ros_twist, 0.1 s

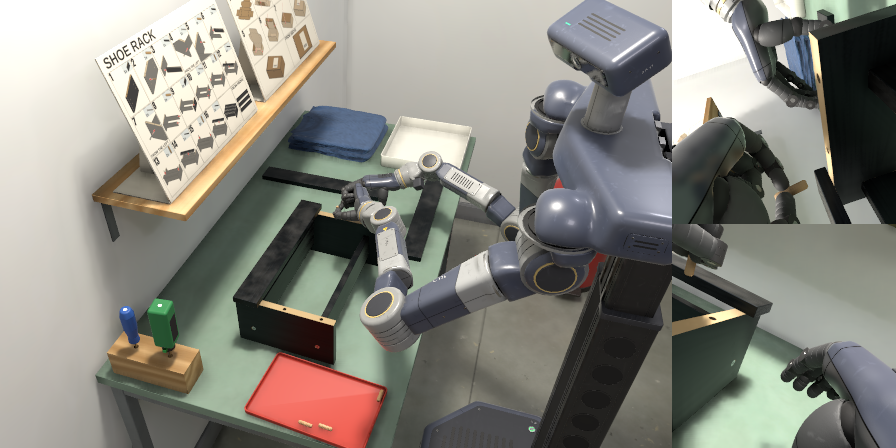R 535 -297 90, 38 35 -86, 90 9 43, 80, tips 15 -1 124, 21 95 125, 4 95 125, -13 94 121, -28 96 107. L 566 -162 185, 91 -13 -40, 12 99 -6, 0, tips 18 -37 106, 19 -54 108, 7 -45 62, -10 -43 56, -21 -42 51. Base. Camera 205 1004 1093, 23 -75 -62, -95 -30 0

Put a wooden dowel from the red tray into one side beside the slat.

right_twist: {linear: {x: 0.000, y: 0.000, z: 0.000}, angular: {x: 0.00, y: 0.00, z: 0.00}}
right_gripper: {position: 0.081}
right_thumb: {thumb_x: 0.000, thumb_y: 0.000, thumb_z: 0.000}
right_index: {index_x: 0.000, index_y: 0.000, index_z: 0.000}
right_middle: {middle_x: 0.000, middle_y: 0.000, middle_z: 0.000}
right_ring: {ring_x: 0.000, ring_y: 0.000, ring_z: 0.000}
right_little: {little_x: 0.000, little_y: 0.000, little_z: 0.000}
left_twist: {linear: {x: 0.023, y: -0.094, z: -0.053}, angular: {x: 0.15, y: -0.15, z: -0.18}}
left_gripper: {position: 0.000}
left_thumb: {thumb_x: 0.000, thumb_y: 0.000, thumb_z: 0.000}
left_index: {index_x: 0.000, index_y: 0.000, index_z: 0.000}
left_middle: {middle_x: 0.000, middle_y: 0.000, middle_z: 0.000}
left_ring: {ring_x: 0.000, ring_y: 0.000, ring_z: 0.000}
left_little: {little_x: 0.000, little_y: 0.000, little_z: 0.000}
cmd_vel: {linear: {x: 0.000, y: 0.000}, angular: {z: 0.00}}
